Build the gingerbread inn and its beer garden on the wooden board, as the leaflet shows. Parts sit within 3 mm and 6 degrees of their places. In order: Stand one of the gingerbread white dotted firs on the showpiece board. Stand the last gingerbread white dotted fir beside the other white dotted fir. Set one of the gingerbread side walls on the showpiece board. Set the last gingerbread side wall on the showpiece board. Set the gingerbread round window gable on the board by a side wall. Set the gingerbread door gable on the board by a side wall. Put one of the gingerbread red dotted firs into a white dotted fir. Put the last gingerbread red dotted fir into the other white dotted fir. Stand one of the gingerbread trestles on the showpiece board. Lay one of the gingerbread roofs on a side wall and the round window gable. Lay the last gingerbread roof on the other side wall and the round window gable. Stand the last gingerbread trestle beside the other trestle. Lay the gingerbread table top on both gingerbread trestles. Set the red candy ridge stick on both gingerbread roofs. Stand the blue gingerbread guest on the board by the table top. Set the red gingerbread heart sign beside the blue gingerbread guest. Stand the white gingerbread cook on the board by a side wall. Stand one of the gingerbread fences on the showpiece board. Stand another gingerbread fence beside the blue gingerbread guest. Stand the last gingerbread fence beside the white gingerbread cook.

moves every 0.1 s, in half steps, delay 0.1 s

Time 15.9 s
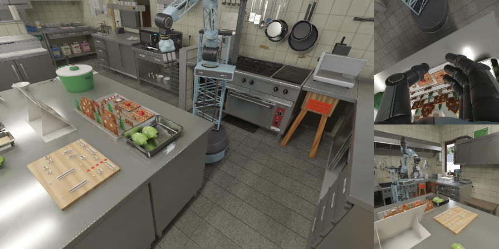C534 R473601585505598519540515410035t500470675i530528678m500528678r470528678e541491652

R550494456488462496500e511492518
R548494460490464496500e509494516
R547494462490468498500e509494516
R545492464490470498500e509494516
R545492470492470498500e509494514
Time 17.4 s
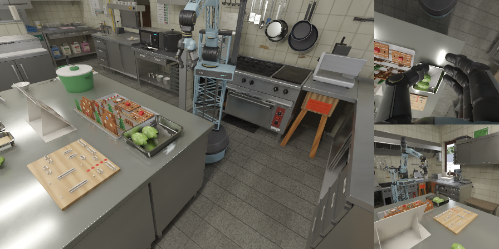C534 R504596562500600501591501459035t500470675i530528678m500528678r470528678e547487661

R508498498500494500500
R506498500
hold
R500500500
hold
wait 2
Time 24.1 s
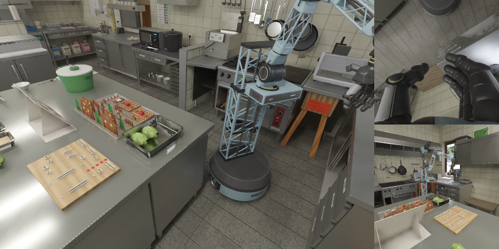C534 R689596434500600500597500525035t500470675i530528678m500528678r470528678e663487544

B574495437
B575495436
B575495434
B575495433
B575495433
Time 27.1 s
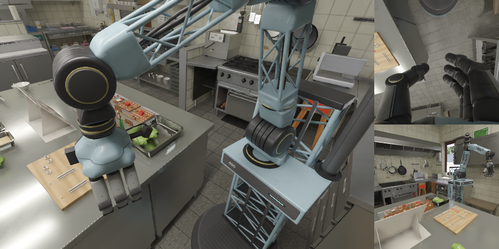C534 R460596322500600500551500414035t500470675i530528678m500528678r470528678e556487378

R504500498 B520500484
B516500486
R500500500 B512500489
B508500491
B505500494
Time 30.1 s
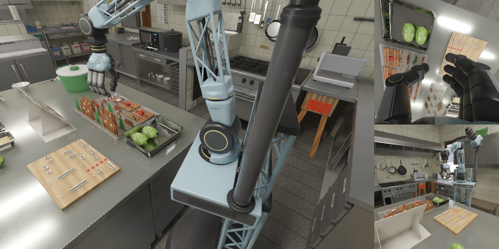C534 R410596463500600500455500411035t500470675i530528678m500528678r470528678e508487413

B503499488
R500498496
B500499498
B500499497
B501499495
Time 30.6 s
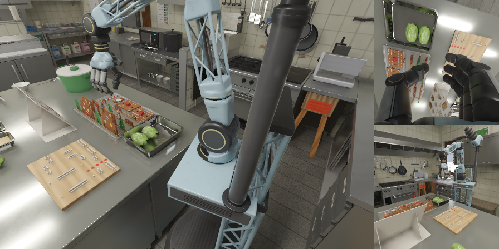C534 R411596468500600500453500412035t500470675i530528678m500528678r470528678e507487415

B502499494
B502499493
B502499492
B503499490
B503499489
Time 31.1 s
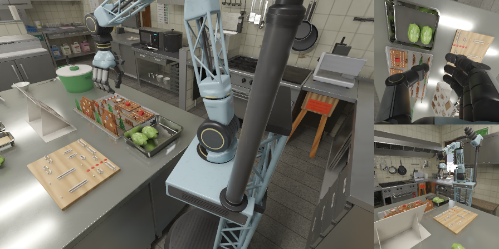C534 R413596472500600500450500413035t500470675i530528678m500528678r470528678e507487417

B503499489
B503499487
B504499486
B504499485
B505499485
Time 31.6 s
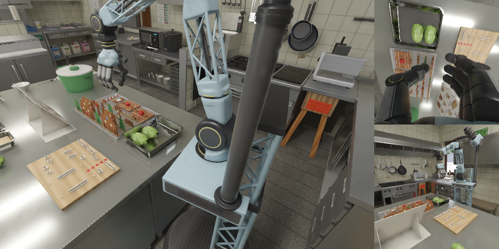C534 R415596480500600500446500416035t500470675i530528678m500528678r470528678e506487420

B505499484
B504499485
B504499484
B505499482
B505499482
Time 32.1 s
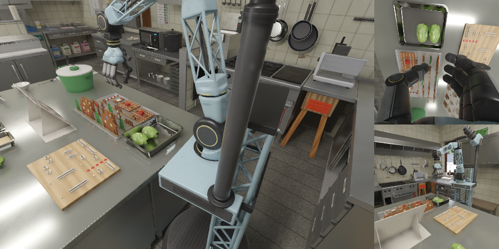C534 R418596489500600500440500420035t500470675i530528678m500528678r470528678e505487424

B505499483
B504499484
B504499484
B504499483
B504499484
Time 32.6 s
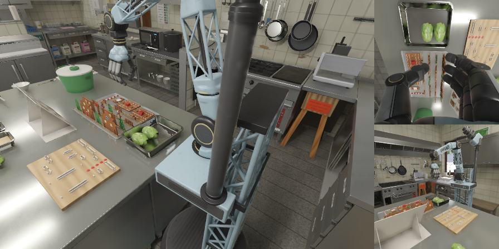C534 R422596499500600500435500424035t500470675i530528678m500528678r470528678e505487428

B504499485
B504499485
B504499487
B503499488
B503499489
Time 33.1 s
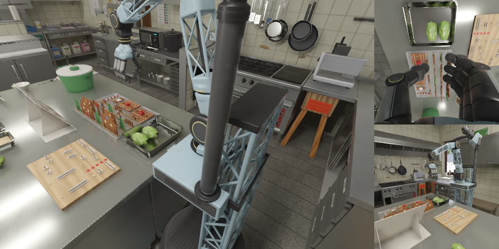C534 R426596507500600500431500427035t500470675i530528678m500528678r470528678e505487431

B502499489
B502499491
B502499492
B502499494
B501499495
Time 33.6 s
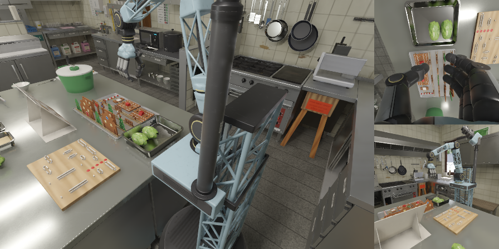C534 R429596511500600500429500430035t500470675i530528678m500528678r470528678e505487433

hold
hold
hold
B500500500
hold
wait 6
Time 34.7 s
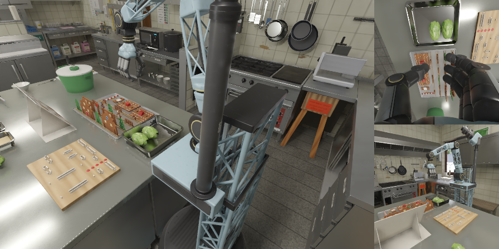C534 R429596512500600500429500430035t500470675i530528678m500528678r470528678e505487434

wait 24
R494506502498500500500
R486516507494498502500
R476542511490498502500
R468568513488498504500
R463586513488496504500
R461594516486496505500
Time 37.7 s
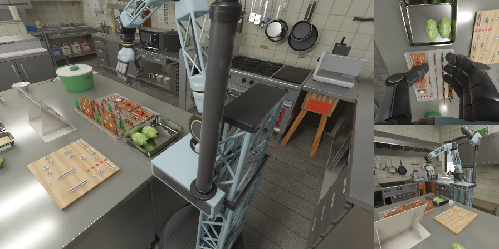C534 R424605514498600493429494429035t500470675i530528678m500528678r470528678e499490441

R463598515484496505500
R463598517486496507500
R461598516486496507500
R463598515486496507500
R461598518486498507500
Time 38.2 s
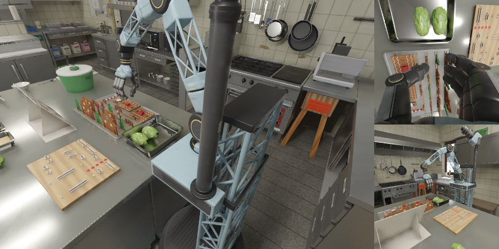C534 R414631517495598479433482428035t500470675i530528678m500528678r470528678e484502460

R461598518484498507500
R463594515486496507500
R467590515488496506500e462570564
R472576513490498506500e470560551
R480562509492498504500
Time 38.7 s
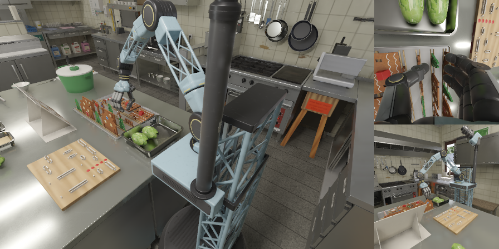C534 R403657521492594466436469429035t500470675i530528678m500528678r470528678e473520480

R490544506
R496528502498500502500
R498512498
hold
hold
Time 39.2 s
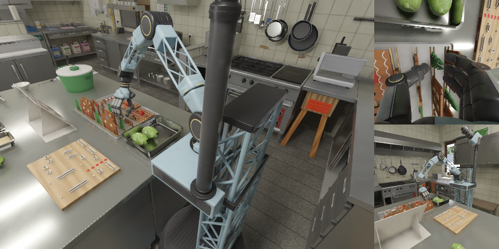C534 R400668522491592461438464430035t500470675i530528678m500528678r470528678e469529487

hold
Rt500508500i500508501m500508501r500508501
Rt500514497
Rt500514497i500508501m500508501r500508501
Rt500514496i500507500m500507500r500507500
Rt500512496i500507500m500507500r500507500
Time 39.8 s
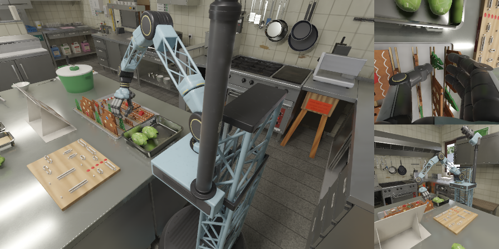C534 R400668522491592462438465430032t500480674i530535679m500535679r470535679e469529487

Rt500512496i500507500m500507500r500507500
Rt500511497i500507500m500507500r500507500
Rt500510497i500507500m500507500r500507500
Rt500510496
Rt500508497
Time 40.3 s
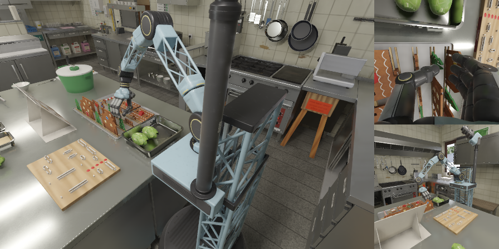C534 R400668522491592462438465430026t500496669i530545679m500545679r470545679e469529487

hold
hold
R500508500
R498520500502502500500
R498534500
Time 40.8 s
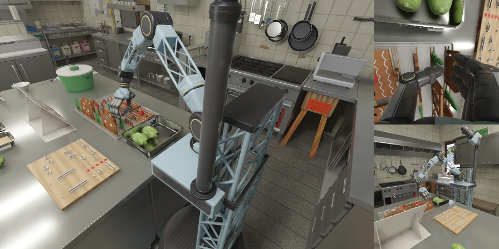C534 R400668522491592462438465430021t500504666i530548679m500548679r470548679e469529487

R498542498
R500542500
R500536500
R498520496
R496510492
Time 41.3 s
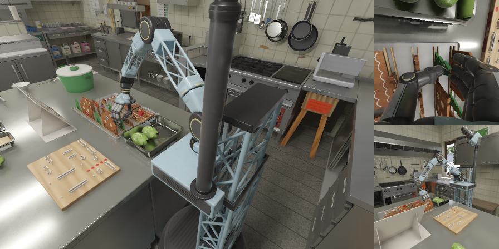C534 R400679522491592462437465431020t500504666i530548679m500548679r470548679e466535490

hold
hold
hold
hold
Rm500491500
Rm500492500
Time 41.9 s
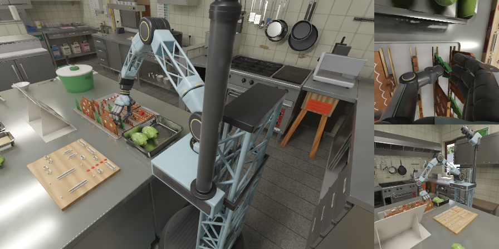C534 R399680521490592462437465431020t500504666i530548679m500548679r470548679e466535490

Rm500492500
Rm500493500
Rm500493500
Rm500493500
Rm500493500
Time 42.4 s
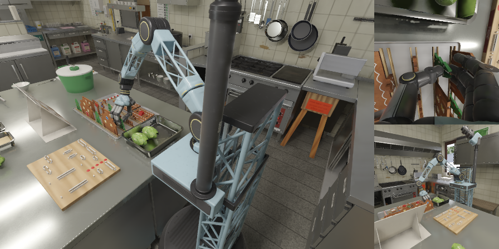C534 R399680521490592462437465431009t500504666i530548679m500537679r470548679e466535490

Rm500493500
Rm500494500
hold
Rt500500501m500493498
Rt500499502m500492497
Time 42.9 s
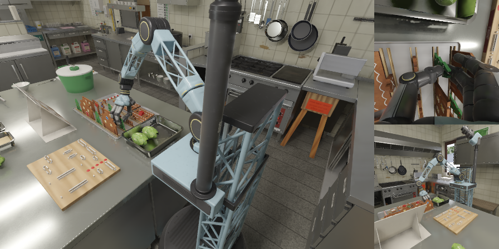C534 R399680521490592462437465431002t500504666i530548679m500529679r470548679e466535490

R500498500t500498503m500491498
R500490500m500491498
R500480500
R500464498
R500452500
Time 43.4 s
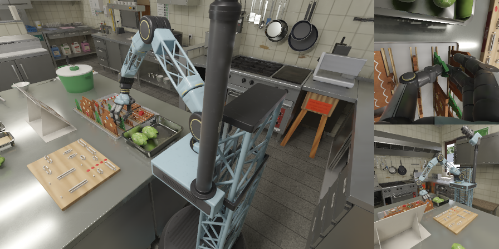C534 R399677521490592462437465431001t500502669i530548679m500526678r470548679e467534490

R500454500e507476482
R500468500e501484486
hold
R500496500
hold
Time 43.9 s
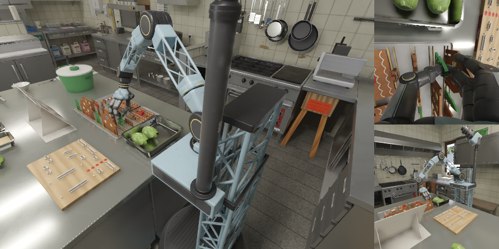C534 R399668521490592463437465431001t500501669i530548679m500526678r470548679e468528486

hold
R500482500
R500458500
R500428500
R500406498
R498396496
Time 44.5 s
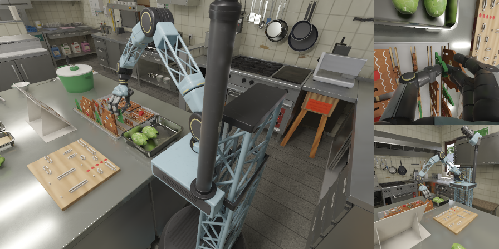C534 R399660521490592463437465431001t500501669i530548679m500526678r470548679e471524483

R492398488
R473420463
R453446436500500498500e488474450
R441476418502498496500
R438498412
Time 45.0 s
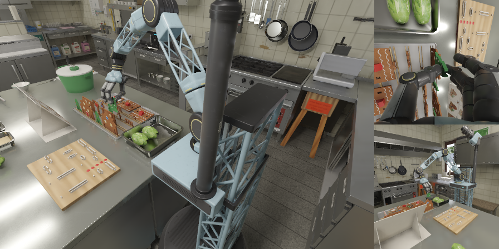C534 R394636514490592463437466431001t500501670i530548679m500526678r470548679e474514472

R438514412502498498500
R441522414
R438528412502500498500
R439530414504500498500
R439530414
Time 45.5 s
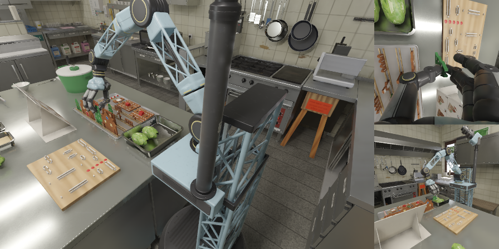C534 R377640490494593465437469429001t500501670i530548679m500526678r470548679e465514463

R441532414502498500500e455514466
R441532416502498498500
R439532414
R441532414504500500500
R443532416504500500500
